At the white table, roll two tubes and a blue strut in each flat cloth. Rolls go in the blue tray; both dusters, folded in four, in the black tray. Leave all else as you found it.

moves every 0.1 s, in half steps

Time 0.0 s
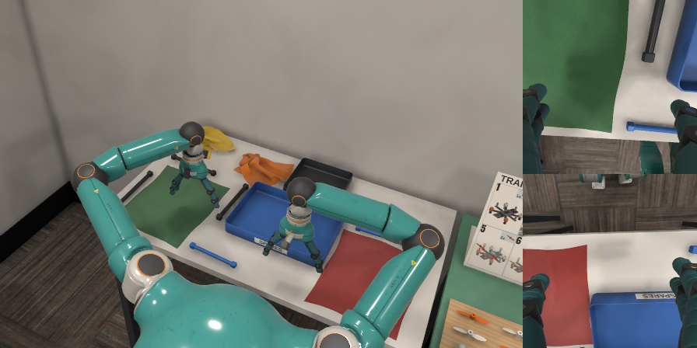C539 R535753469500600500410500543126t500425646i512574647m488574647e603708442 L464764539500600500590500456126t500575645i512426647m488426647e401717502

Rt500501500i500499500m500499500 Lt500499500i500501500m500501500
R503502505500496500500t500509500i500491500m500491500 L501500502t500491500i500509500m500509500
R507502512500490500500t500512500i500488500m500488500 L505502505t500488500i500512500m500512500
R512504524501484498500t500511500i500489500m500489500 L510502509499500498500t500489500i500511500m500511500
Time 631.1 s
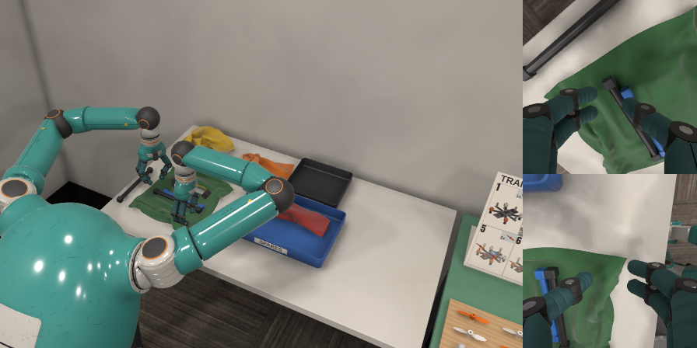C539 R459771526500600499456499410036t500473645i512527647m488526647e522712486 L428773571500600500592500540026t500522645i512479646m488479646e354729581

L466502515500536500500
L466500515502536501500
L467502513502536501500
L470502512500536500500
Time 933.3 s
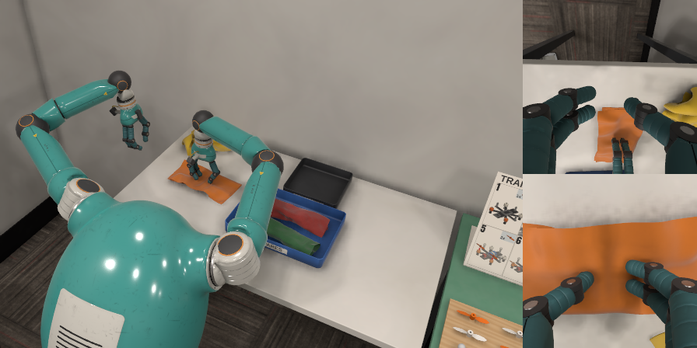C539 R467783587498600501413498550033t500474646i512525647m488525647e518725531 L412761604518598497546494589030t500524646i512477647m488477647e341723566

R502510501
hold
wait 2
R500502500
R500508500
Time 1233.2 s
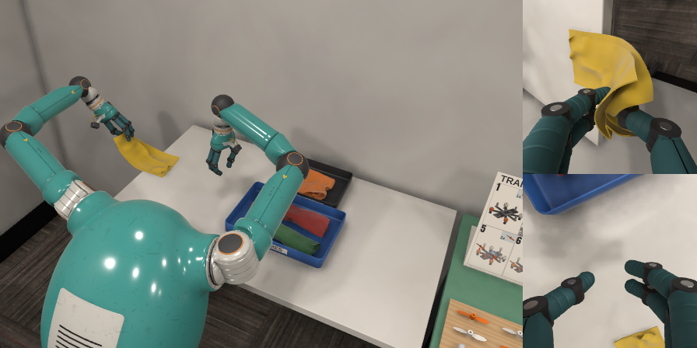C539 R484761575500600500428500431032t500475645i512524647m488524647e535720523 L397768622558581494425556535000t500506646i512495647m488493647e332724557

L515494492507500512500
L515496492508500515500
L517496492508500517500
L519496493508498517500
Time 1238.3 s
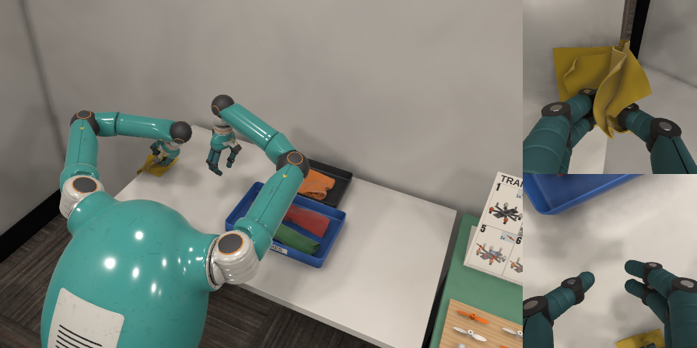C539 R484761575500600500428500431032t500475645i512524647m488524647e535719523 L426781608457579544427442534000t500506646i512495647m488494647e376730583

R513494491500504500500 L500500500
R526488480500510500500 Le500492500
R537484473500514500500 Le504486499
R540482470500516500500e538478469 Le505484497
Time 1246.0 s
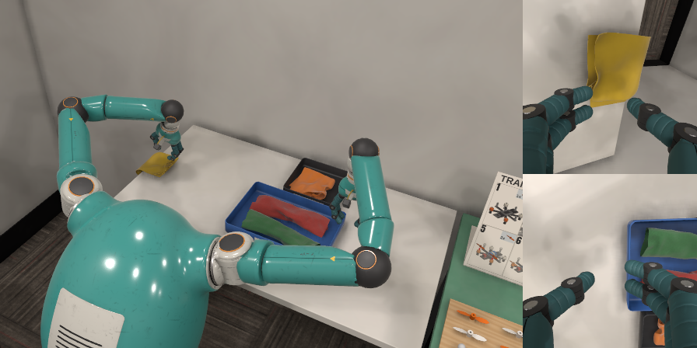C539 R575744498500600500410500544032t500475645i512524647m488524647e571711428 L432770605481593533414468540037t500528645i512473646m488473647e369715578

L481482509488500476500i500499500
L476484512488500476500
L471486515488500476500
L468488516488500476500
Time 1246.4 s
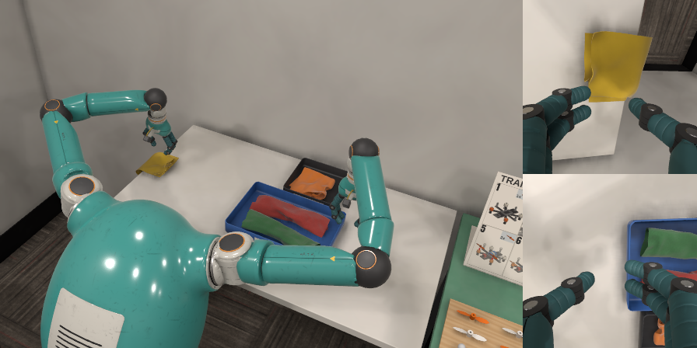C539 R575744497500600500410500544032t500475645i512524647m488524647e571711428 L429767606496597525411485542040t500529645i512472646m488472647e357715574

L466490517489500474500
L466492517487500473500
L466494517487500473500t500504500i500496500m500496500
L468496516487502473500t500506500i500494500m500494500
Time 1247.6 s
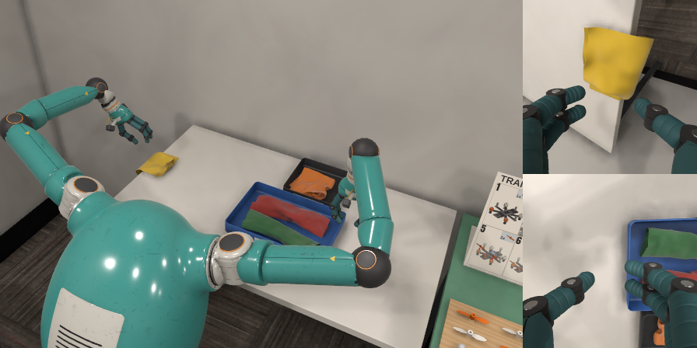C539 R575744497500600500410500544032t500475645i512524647m488524647e571711428 L409767616556583496423553536051t500535645i512466646m488466647e334717557

L474512511485500471500t500504500i500496500m500496500
L476514512487500473500t500506500i500494500m500493500
L478516512487500473500t500506500m500494500
L478518510487502471500
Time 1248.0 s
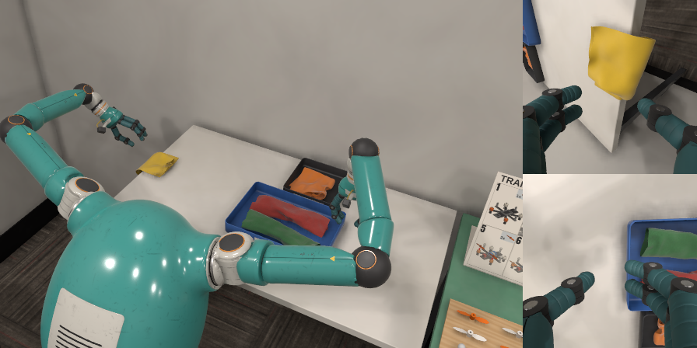C539 R575744497500600500410500544032t500475645i512524647m488524647e571711428 L405769619572569488436571529061t500540645i512462646m488461647e333719557

L478522510487502471500
L478524510487500473500
L481528509486500475500
L483530510488500476500e517526521
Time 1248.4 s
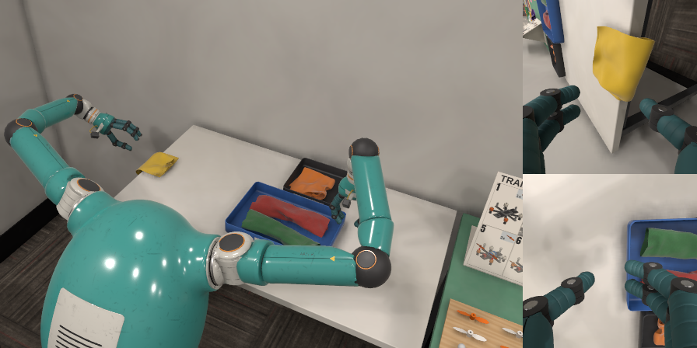C539 R575744498500600500410500544032t500475645i512524647m488524647e571711428 L401773620583554482450584523063t500541645i512461646m488460647e335725561

L485530508491500474500
L490530506490500476500
L493534502488500478500t500504500i500495500m500496500
L497530503490500478500
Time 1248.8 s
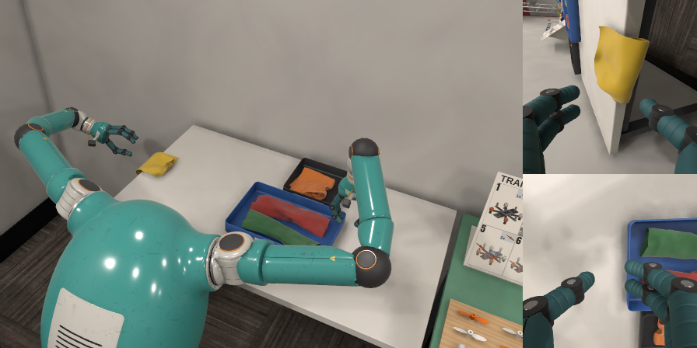C539 R575744497500600500410500544032t500475645i512524647m488524647e571711428 L398780622591534478468594514065t500542645i512460646m488460647e339732565

L498530501491500481500i500496500
L500530500491500481500
L502532501490500483500
L502532501492500485500
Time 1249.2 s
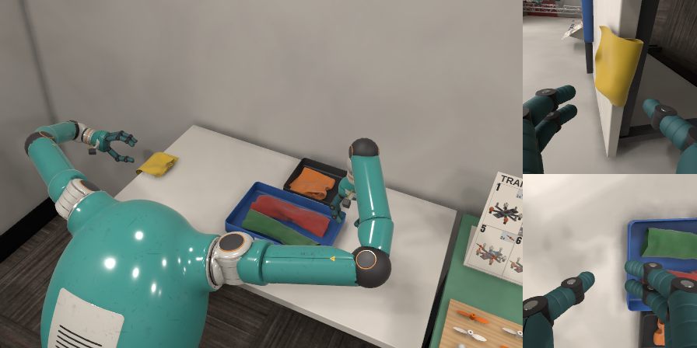C539 R575744497500600500410500544032t500475645i512524647m488524647e571711428 L398787622595519476482598507071t500545645i512456646m488457647e343742569

L502530499494500486500
L502528499494500486500
L504526499493500488500
L502516499496500493500
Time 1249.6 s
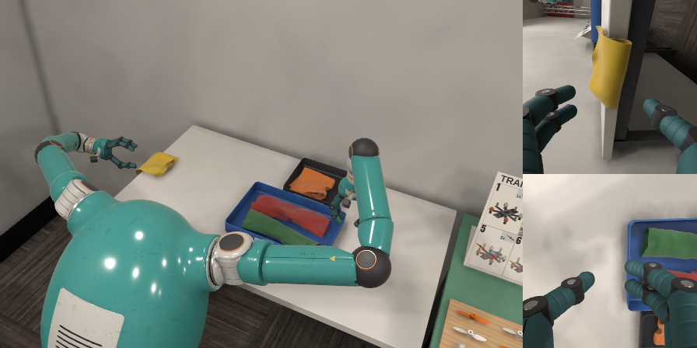C539 R575744498500600500410500544032t500475645i512524647m488524647e571711428 L399793622597508475492600502071t500545645i512456646m488457647e348752570

hold
hold
hold
L504500499t500499500i500501500m500501500
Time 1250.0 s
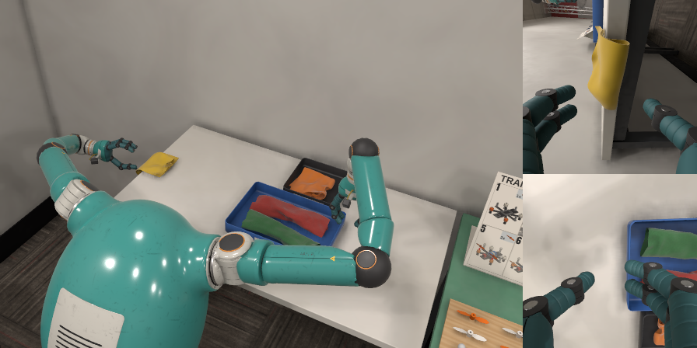C539 R575744498500600500410500544032t500475645i512524647m488524647e571711428 L399793621597507475493600502071t500545645i512456646m488457647e348753570

L511500497t500495500i500503500m500503500
L514498496t500499500i500501500m500501500
L514498494t500496500i500503500m500503500
L517498492t500501500i500501500m500499500
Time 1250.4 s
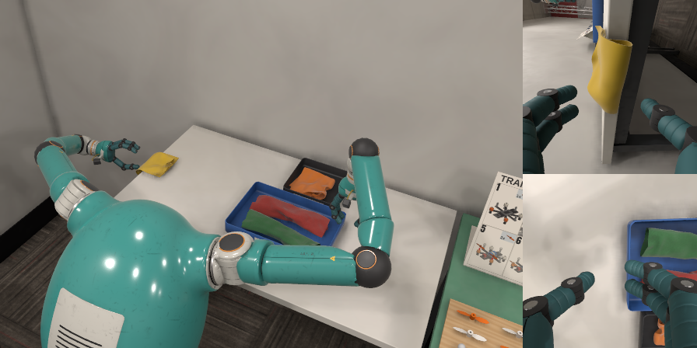C539 R575744498500600500410500544032t500475645i512524647m488524647e571711428 L402793620597507475493600502066t500542645i512458646m488459647e347751570

L519498493t500499500m500501500
L519498493t500501500
L519498493
L521498491
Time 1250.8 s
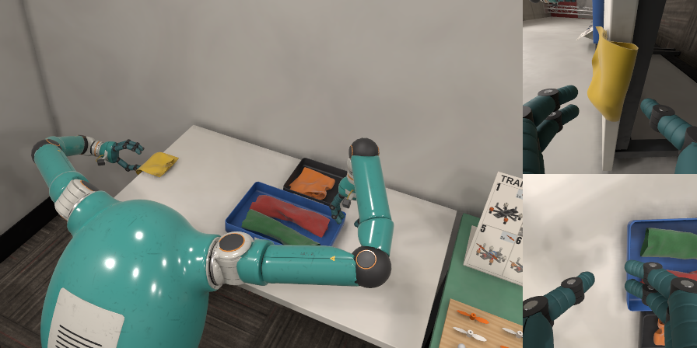C539 R575744498500600500410500544032t500475645i512524647m488524647e571711428 L405792619597507475493600502066t500542645i512459646m488459647e345749569

L521496491
L519496491
L519498493
L519498493
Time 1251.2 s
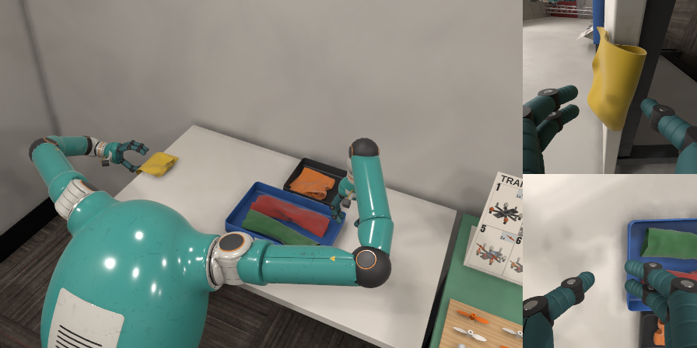C539 R575744498500600500410500544032t500475645i512524647m488524647e571711428 L410792617597507475493600502066t500542645i512459646m488459647e344747569

L519498493
L517498492e498488499
L515498492e498488499
L512498493e498490499
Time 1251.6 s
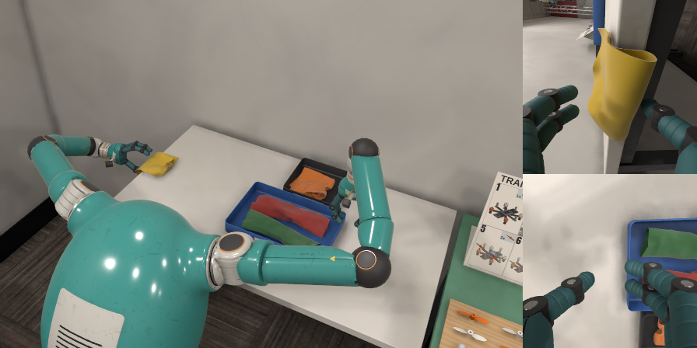C539 R575744498500600500410500544032t500475645i512524647m488524647e571712428 L414791615597507476493600502066t500542645i512459646m488459647e344745569

L510498494
hold
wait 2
Lt500498500i500502500m500502500
L500498500t500493500i500505500m500505500
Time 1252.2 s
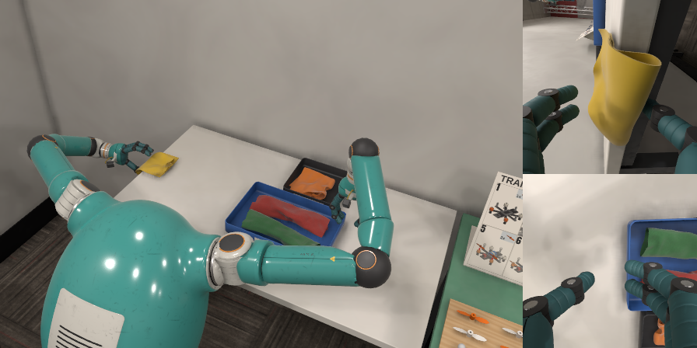C539 R575744498500600500410500544032t500475645i512524647m488524647e571712428 L414791615597507475493600502066t500542645i512459646m488459647e343745569

L500494500t500497500i500502500m500502500
L499492502t500493500i500506500m500506500
L498494501500498500500t500499500i500501500m500501500
L498494501t500492499i500506499m500506499
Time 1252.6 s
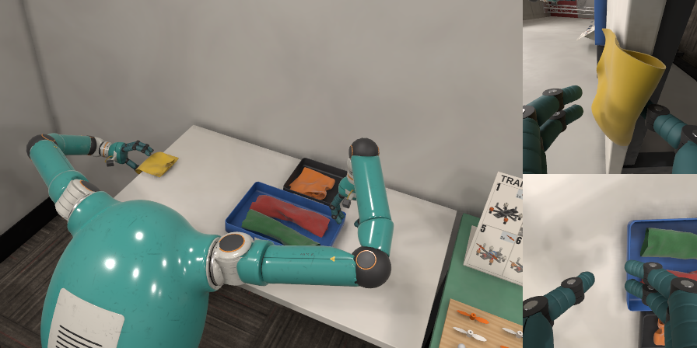C539 R575744498500600500410500544032t500475645i512524647m488524647e571712428 L414790615597507476493600502055t500536645i512464646m488464647e343744568

L496492501t500499500i500502500m500502500
L496492501t500494500i500504500m500505500
L496492501t500498501
L498492501t500496500i500503500m500503500
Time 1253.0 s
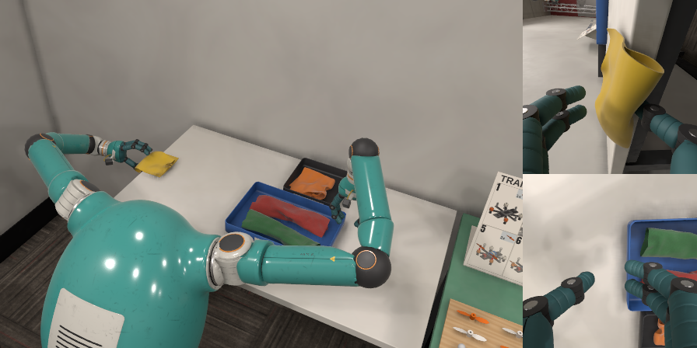C539 R575744498500600500410500544032t500475645i512524647m488524647e571712428 L414788615597507476493600502048t500532645i512467646m488467647e342743568

L498492501t500488497i500509498m500509498
L498494501t500501500i500502500m500501500
L498494501
L500492500t500506501
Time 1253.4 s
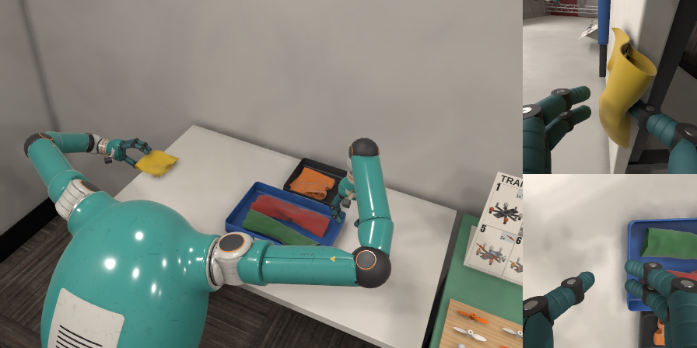C539 R575744498500600500410500544032t500475645i512524647m488524647e571712428 L413787615597507476493600502040t500529645i512471646m488471646e342742568

L500492500i500499501
L500494500
hold
hold
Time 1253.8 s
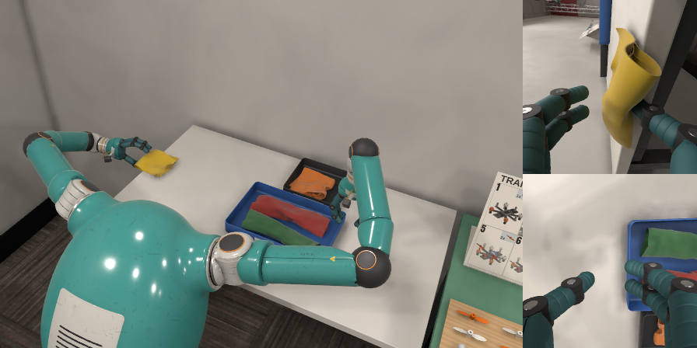C539 R575744498500600500410500544032t500475645i512524647m488524647e571712428 L413785615597507476493600502044t500531645i512470647m488470646e342741567

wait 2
L500502500t500496500i500505500m500505500
L500504500
L500506500t500496500i500505500
L500506500t500496500i500505500m500505500
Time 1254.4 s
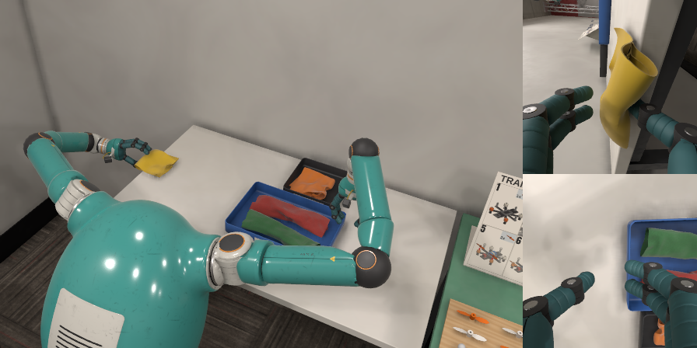C539 R575744498500600500410500544032t500475645i512524647m488524647e571712428 L413786615597507476493600502035t500527645i512475647m488475646e342742568

L500506500t500496500i500505500m500505500
L500504500t500496500i500505500
L500504500t500496500i500505500m500505500
L500506500t500496500i500505500m500505500
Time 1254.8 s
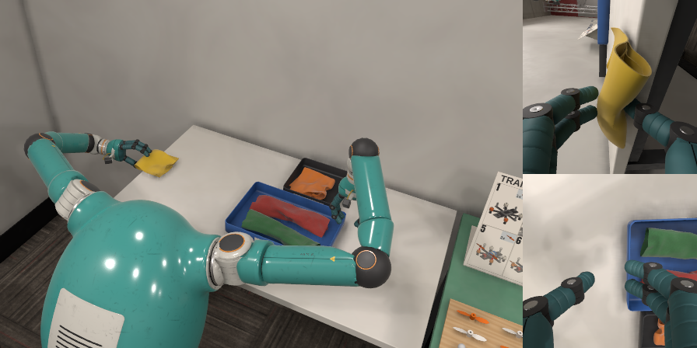C539 R575744498500600500410500544032t500475645i512524647m488524647e571712428 L413787615597507476493600502025t500522645i512481647m488480646e342742568

L500506500t500496500i500505500
L500506500t500496500i500505500m500505500
L500504500t500496500i500505500m500505500
L500504500t500496500i500505500m500505500
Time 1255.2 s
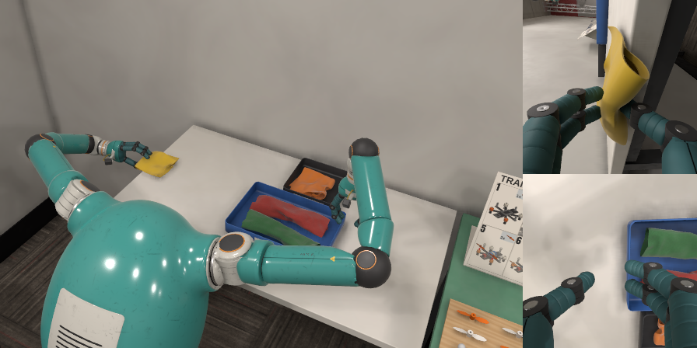C539 R575744498500600500410500544032t500475645i512524647m488524647e571712428 L413788615597507476493600502015t500518645i512486647m488486647e342743568

L502506501t500496500i500506500m500505500
L502506501t500496500i500506500m500505500
L500506500t500496500i500506500m500505500
Lt500495500i500506500m500506500
